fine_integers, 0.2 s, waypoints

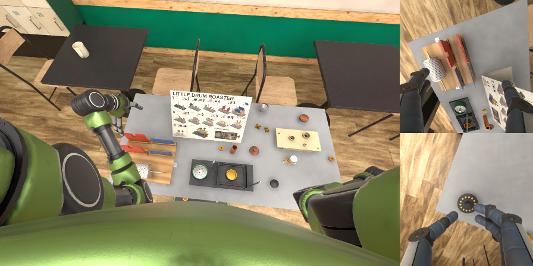R 198 -709 67, 0 1 -100, 86 50 0, 29, tips 0 -24 145, 12 22 146, -12 22 146. L 423 353 285, 0 0 -100, 92 -40 0, 126, tips 0 75 145, 12 -74 147, -12 -74 147. Base. Camera 91 3 957, 40 4 -91, 10 -100 0
19788,-70932,6651,-15633,-27193,-123,2904,0,-2372,14516,1152,2243,14646,-1151,2241,14649,42313,35338,28546,26259,17190,-5,12610,0,7514,14545,1152,-7406,14654,-1152,-7408,14654,0,0,0

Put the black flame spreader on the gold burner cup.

19665,-71181,5988,-15831,-27136,-20,2865,0,-2378,14512,1151,2251,14641,-1152,2248,14644,42326,35403,28523,26256,17187,-16,12610,0,7520,14542,1152,-7410,14652,-1152,-7410,14652,-8,-8,-1
